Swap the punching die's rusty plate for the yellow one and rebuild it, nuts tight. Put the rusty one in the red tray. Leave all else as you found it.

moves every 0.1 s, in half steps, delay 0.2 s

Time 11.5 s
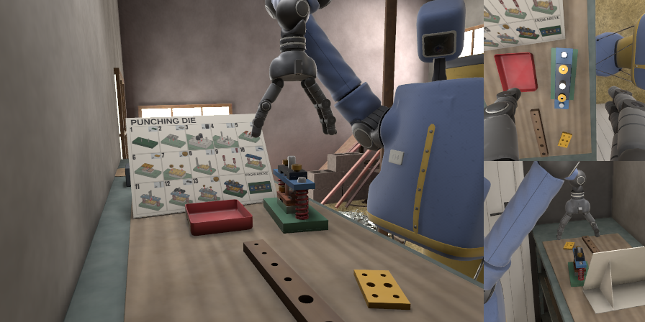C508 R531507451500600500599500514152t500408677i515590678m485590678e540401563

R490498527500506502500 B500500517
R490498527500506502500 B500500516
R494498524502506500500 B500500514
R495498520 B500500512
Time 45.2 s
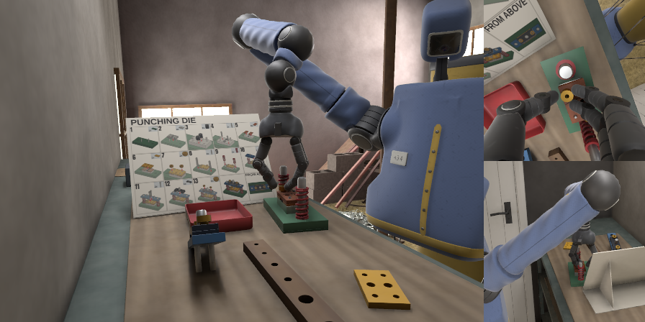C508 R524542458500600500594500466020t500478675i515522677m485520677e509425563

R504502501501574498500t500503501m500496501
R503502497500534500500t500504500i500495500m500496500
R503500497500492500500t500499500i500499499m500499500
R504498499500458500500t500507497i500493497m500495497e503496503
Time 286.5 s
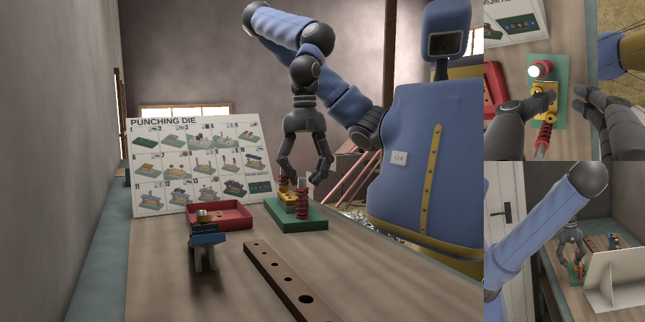C508 R539540460500600500599500513028t500474677i515525678m485525678e518415562

R504518501
R504522499501500498500t500498501
R504526499
R502530501t500497503
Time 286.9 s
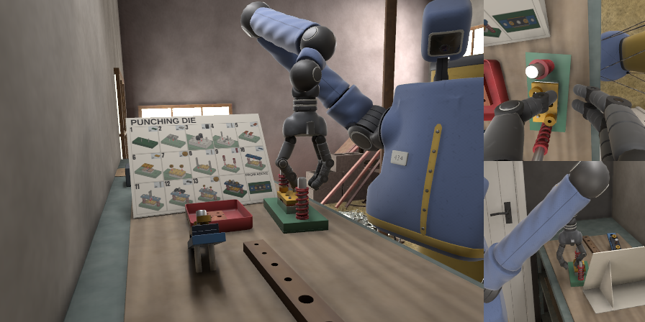C508 R539542460498600499599502514027t500475675i515525678m485525678e518416561

R504532501
Rt500496504
Rt500495504
Rt500494505
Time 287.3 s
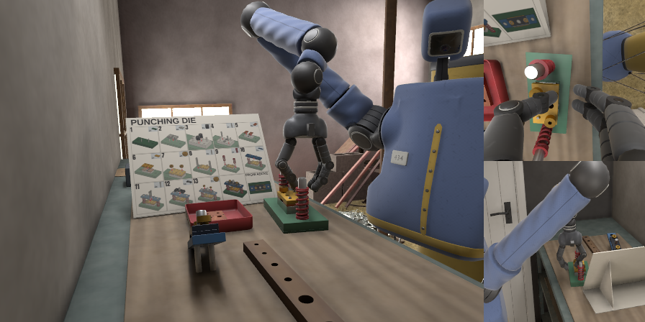C508 R539543460497600499599503514026t500476674i515525678m485525678e517416560

hold
Rt500493505
hold
R504530501t500492505
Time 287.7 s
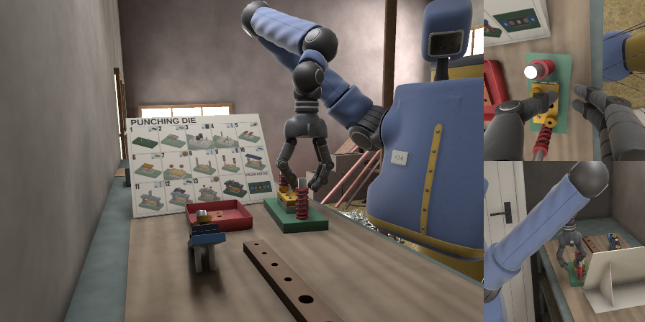C508 R539542460496600499599504514026t500476675i515525678m485525678e518416560

hold
Rt500491505
Rt500490505
hold
Rt500489505
hold
Rt500489505
Rt500488505
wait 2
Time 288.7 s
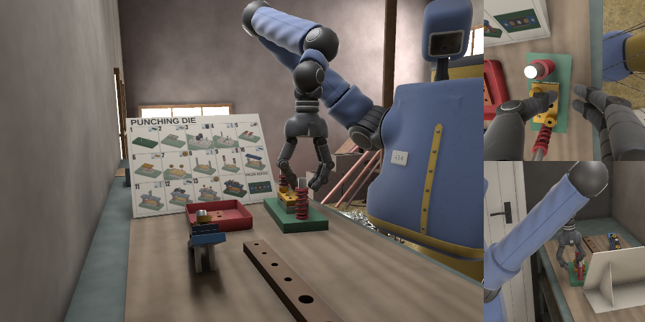C508 R539542460496600499599504514026t500476676i515525678m485525678e518415560

Rt500487505
R502524501t500487504
R502506501
R502478500t500480503i500506500m500506500e501500520
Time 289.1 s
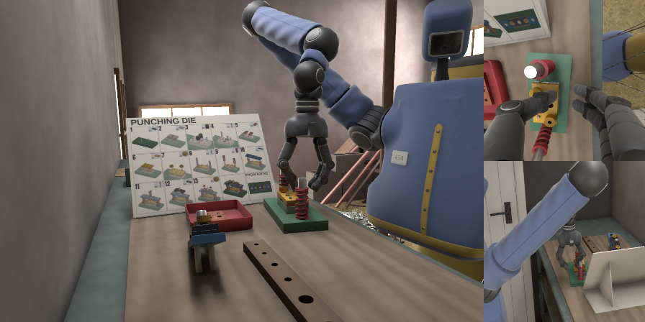C508 R539542460496600499599504514027t500475677i515525678m485525678e518415560

R502436500t500471501i500515500m500515500e521482534
R499404496499500496500t500476498i500520500m500520500e533470541
R496406491495500497500t500488497e528478540
R479430472491498498500t500502498e512492524
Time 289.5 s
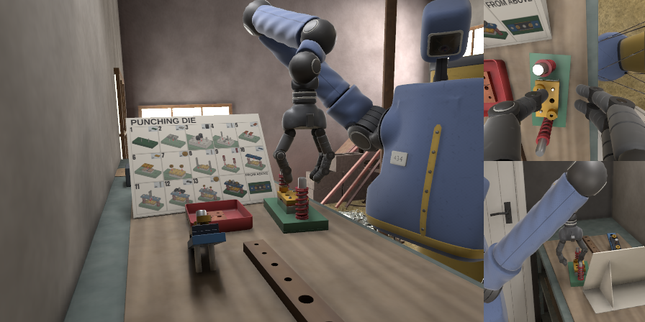C508 R539534460499600500599501514057t500453679i515533678m485533679e520414563

R453460450489498498500t500506499e492508502
R434482432489498497500t500505500e477518483
R426494423487498497500t500503500e469524475
R425496420485498499500e467526473
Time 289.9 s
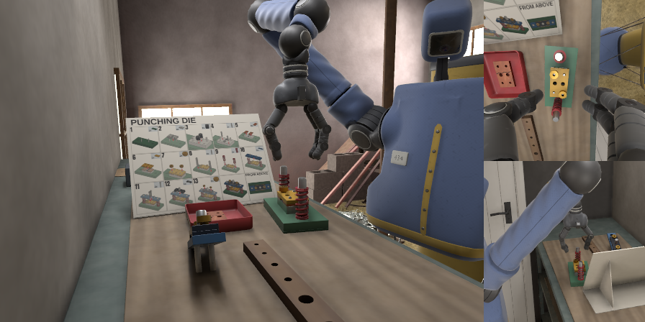C508 R532521453501600493599500515072t500450677i515545678m485545678e524411568

R425496420484498500500e466528471
R425496420484498500500e468530471
R423496420484498500500e468530471
R423498420484498500500e467534467
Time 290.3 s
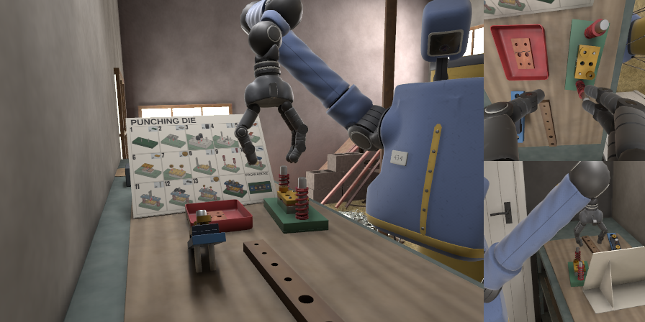C508 R515521436504599484598499517070t500452677i515545678m485545678e518416561

R423496420484498500500e469534464
R425496420483498498500e470534462
R425494420483496498500
R429502421484496500500
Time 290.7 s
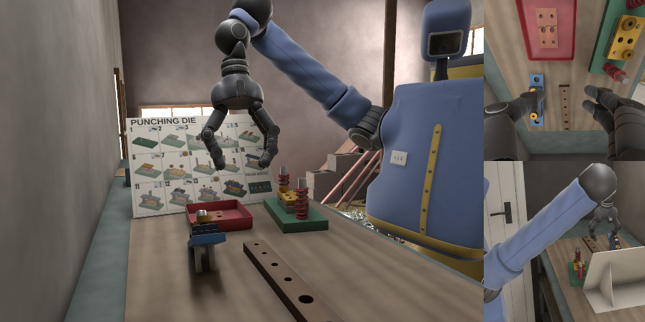C508 R498521419506596474598499519070t500452677i515545678m485545678e512421553

R438518422485498499500
R452532429485500499500
R475542446487500499500e469546475
R493542463490500500500
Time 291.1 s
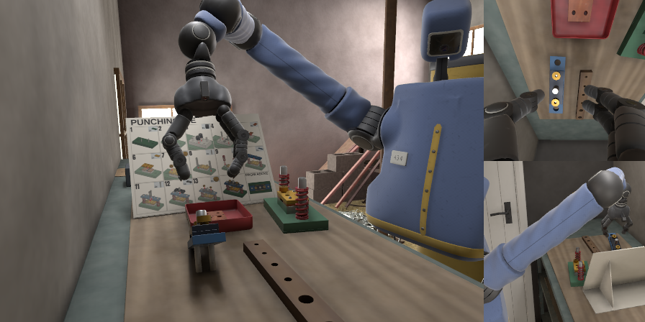C508 R483523403509593465598499522070t500452677i515545678m485545678e506429543

R503530479
R505516488
R505506495
hold
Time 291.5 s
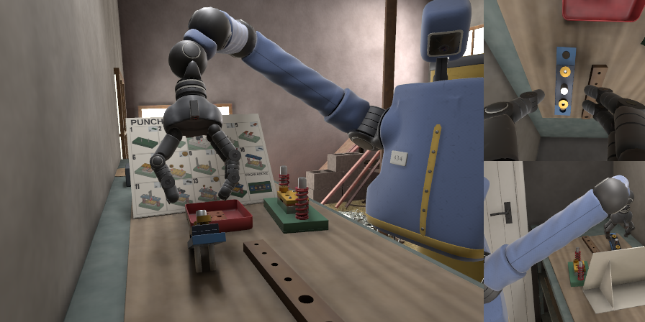C508 R481531396509591460598500522070t500452677i515545678m485545678e501436539

R502498500
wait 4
R504500499
hold
hold
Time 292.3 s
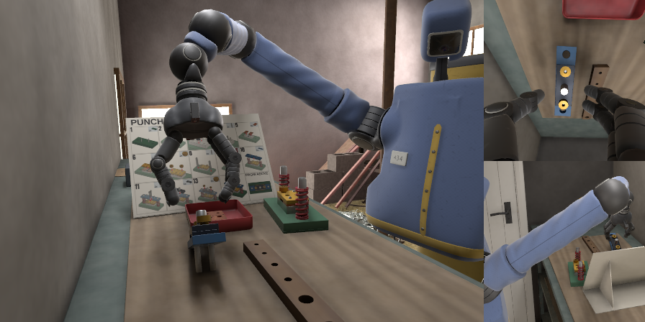C508 R481531396509591460598500522070t500452677i515545678m485545678e501437538

hold
R502508493
R505522488
R507544478
R509558471t500504500i500496500m500496500
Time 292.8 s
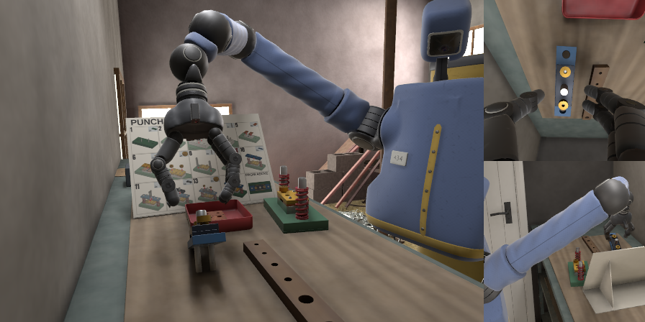C508 R481532395509591460598500522070t500452677i515545678m485545678e500437538

R511562470t500504499i500497499m500497499e483534465
R510552473t500514497i500489498m500489498e487528470
R508536482t500504500i500497500m500497500e490524478
R503522489t500513498i500490499m500490499e492520485
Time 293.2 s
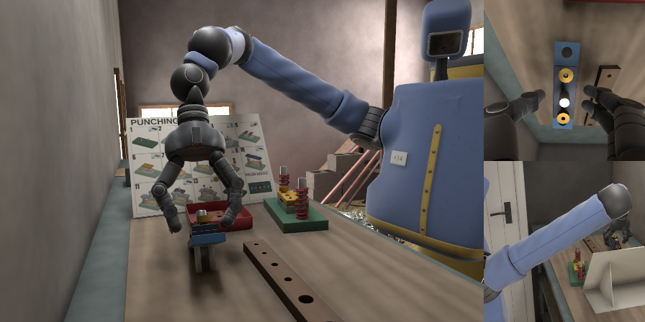C508 R482544390509591460598500522066t500455677i515543678m485543678e498443532

R503510495t500496501i500503501m500503501e494512493
hold
Rt500492502
Rt500504501i500496500m500495500
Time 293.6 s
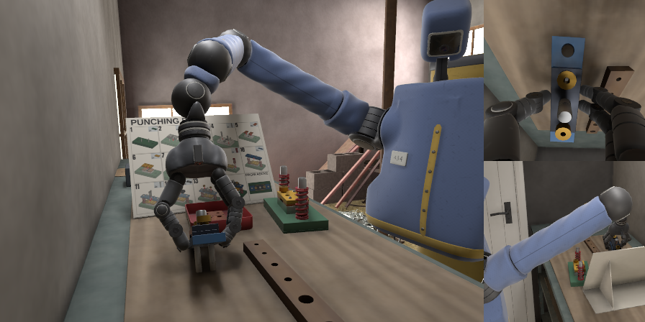C508 R482550387509591460598500522048t500465675i515536677m485536677e496446529

Rt500504500i500495500m500495500
Rt500505500m500495500
Rt500505500i500495500m500495500
Rt500505500i500495500m500495500
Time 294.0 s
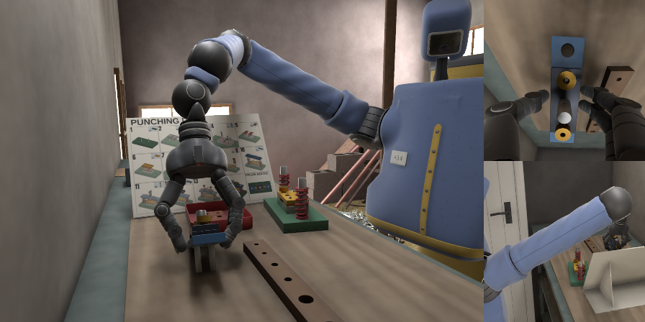C508 R483550387509591460598500522052t500462677i515537678m485536678e496446529

Rt500505500i500495500m500495500
Rt500505498i500497499m500496499
Rt500517495i500488497m500487497
Rt500528489i500479493m500479493
Rt500531488i500477493m500476492
Rt500531488i500476493m500475492
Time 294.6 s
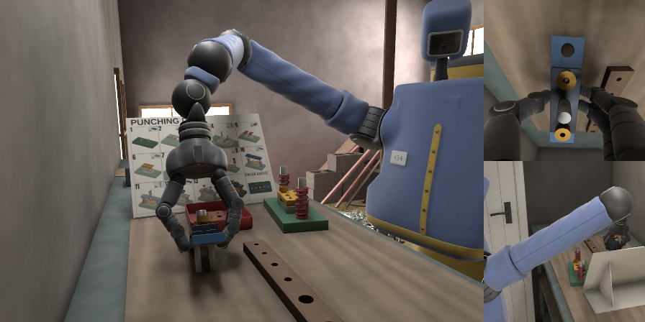C508 R482550387509591460598500522042t500467676i515532678m485532678e496446529

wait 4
R504494501
hold
hold
hold
R502484500
R502468500
R502436500504500501500
R504408501509500502500
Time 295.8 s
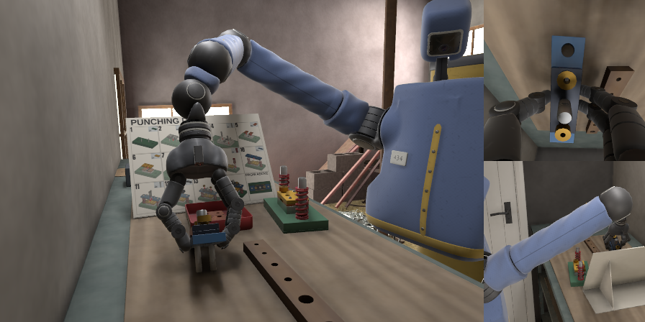C508 R483550387509591460598500522042t500468676i515532678m485532678e496445529

R507382502513502503500e550432469
R511382510514504505500e556428470
R523400525514502505500e551436488
R536430547513502503500e539448507
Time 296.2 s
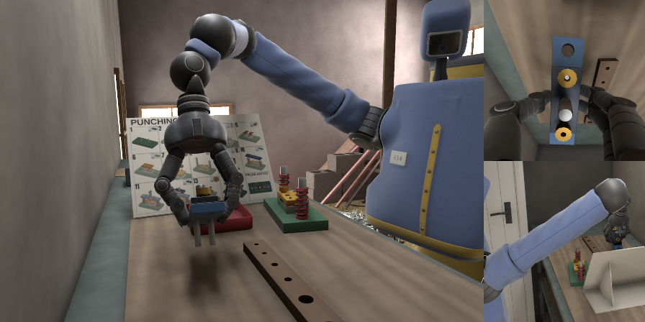C508 R483535388508593465598499521042t500468676i515532678m485532678e502436526

R551458566515502503500e531456525
R558476578515504503500e525462535
R566488585515504503500e522466538
R566490585515504503500e524468537
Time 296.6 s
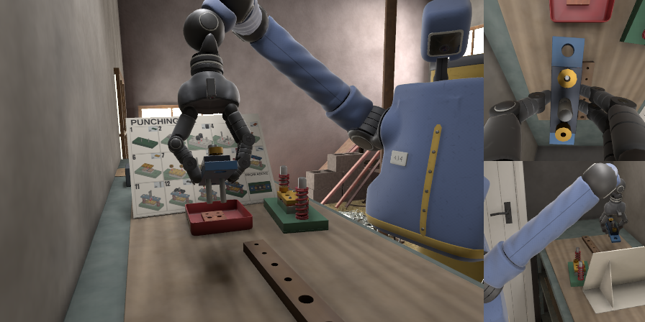C508 R489521396505596474598500520042t500468676i515532678m485532678e511424529

R566490585517502502500e525468533
R564490585517502502500e524470531
R565490583517502502500e524470531
R565490583517502502500e526472531
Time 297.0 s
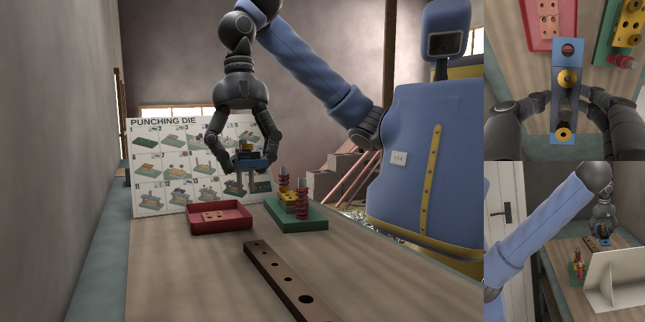C508 R503521414502599484599500517042t500468676i515532678m485532678e516418539

R565488583517504502500e526474531
R565488583516504500500e526476533
R563490581513502501500e521482542
R557492575e512490551
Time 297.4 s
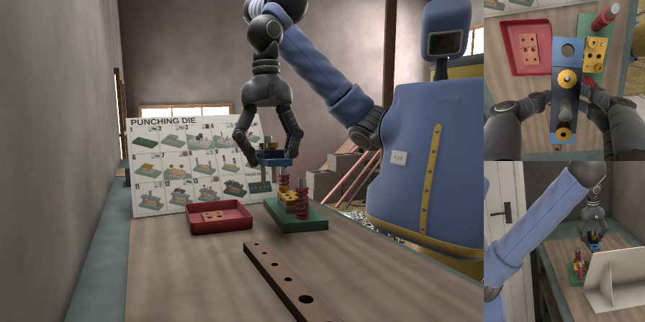C508 R516521432500600494599501515042t500468676i515532678m485532678e521412547

R546498561504500499500e503500545
R535506543e495506532
R522512523e491510514
R510510508e491508504
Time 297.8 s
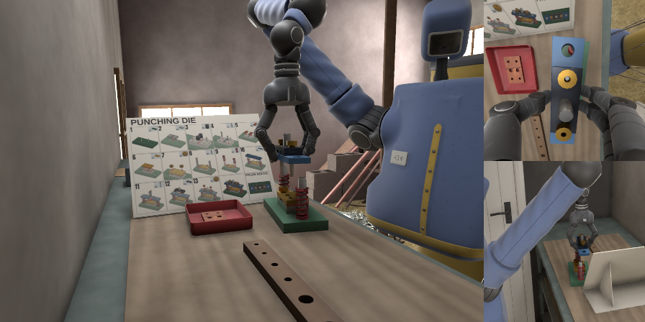C508 R527522448499600499599501514042t500468676i515532678m485532678e524409557

R504502501e496504499
Re498502500
Re500500502
hold
